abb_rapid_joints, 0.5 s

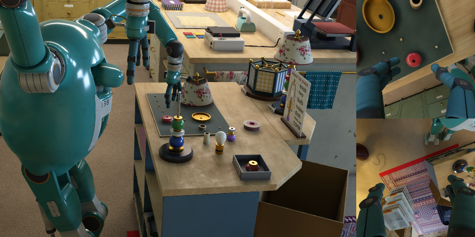R joints 13 147 13 103 -31 90 112, 308 -315 1249, 0 0 -100, 0 100 0, 126, tips 0 -75 146, 12 74 147, -12 74 147. L joints 95 95 -113 123 -92 57 -60, 331 380 874, 0 0 -100, -26 -97 0, 64, tips 0 41 145, 12 -40 146, -12 -40 147. Torso joints 485. Base. Camera 533 -1457 1651, -8 90 -42, 99 12 6
T_ROB_R: MoveAbsJ [12.9,147.2,13.1,103.3,-30.7,90.2,111.9], vmax, fine, tool0;
T_ROB_R: g_MoveTo 126.1;
T_ROB_R: Set_thumb [0.0,-74.9,145.6];
T_ROB_R: Set_index [11.5,73.6,146.7];
T_ROB_R: Set_middle [-11.5,73.6,146.7];
T_ROB_L: MoveAbsJ [94.7,94.7,-112.9,123.0,-92.1,56.8,-60.3], vmax, fine, tool0;
T_ROB_L: g_MoveTo 63.8;
T_ROB_L: Set_thumb [0.0,41.2,145.3];
T_ROB_L: Set_index [11.5,-39.7,146.4];
T_ROB_L: Set_middle [-11.5,-39.8,146.5];
Set_torso [484.6];
Set_base [0.0,0.0,0.0];

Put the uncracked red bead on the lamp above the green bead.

T_ROB_R: MoveAbsJ [12.9,147.2,13.1,103.4,-30.7,90.2,111.9], vmax, fine, tool0;
T_ROB_L: MoveAbsJ [87.8,95.3,-115.6,123.4,-99.4,49.9,-67.1], vmax, fine, tool0;
T_ROB_L: g_MoveTo 63.4;
T_ROB_L: Set_thumb [0.0,41.1,145.0];
T_ROB_L: Set_index [11.5,-40.0,146.0];
T_ROB_L: Set_middle [-11.5,-39.6,146.5];
Set_base [0.0,-0.1,0.0];
